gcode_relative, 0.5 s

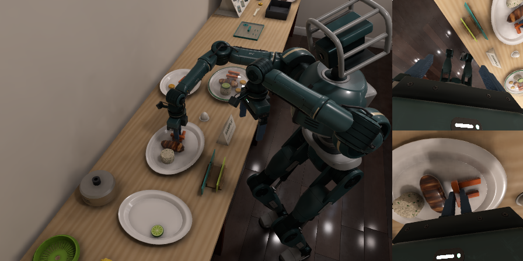R 572 -227 33, 0 0 -100, -62 -79 0, 13. L 407 88 317, 0 0 -100, 0 -100 0, 110. Base. Camera 839 765 1039, -24 -68 -69, -94 33 0

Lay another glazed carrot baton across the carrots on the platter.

T1 G91 G1 X-0.2 Y-0.3 Z3.0 A0.0 B0.0 C0.0 S27.5
